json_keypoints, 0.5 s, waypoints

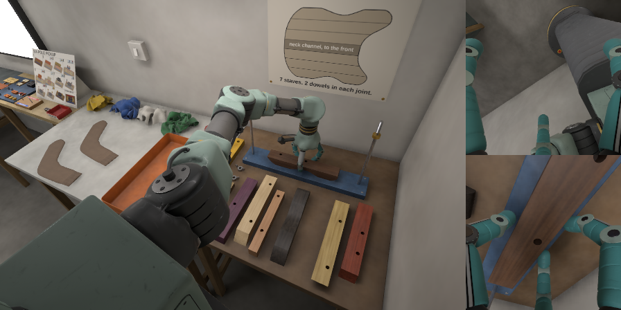R 88 -767 56, 0 0 -100, 16 -99 0, 60, tips 0 -45 147, 29 18 145, -30 18 145. L 340 176 532, 0 0 -100, 0 -100 0, 142, tips 0 82 147, 71 -41 147, -71 -41 147. Base. Camera -165 -105 787, 49 -52 -70, -80 -59 -11
{"right": {"points": [88.4, -767.0, 175.6, 81.8, -727.1, 55.8, 94.6, -806.1, 55.5], "thumb": [0.0, -45.0, 146.8], "index": [29.0, 18.4, 145.1], "middle": [-29.7, 18.1, 145.1]}, "left": {"points": [340.4, 175.7, 652.2, 340.2, 94.8, 532.1, 340.1, 256.9, 532.3], "thumb": [0.0, 82.0, 146.6], "index": [71.1, -41.1, 146.5], "middle": [-71.1, -41.0, 146.5]}, "base": [0.0, 0.0, 0.000]}

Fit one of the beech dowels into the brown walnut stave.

{"right": {"points": [118.7, -723.6, 241.8, 107.0, -689.1, 121.9, 129.7, -757.5, 121.6], "thumb": [0.0, -35.1, 146.9], "index": [28.3, 16.0, 147.1], "middle": [-28.4, 16.3, 146.8]}, "left": {"points": [340.3, 176.3, 652.2, 340.2, 95.2, 532.3, 340.1, 257.3, 532.2]}}
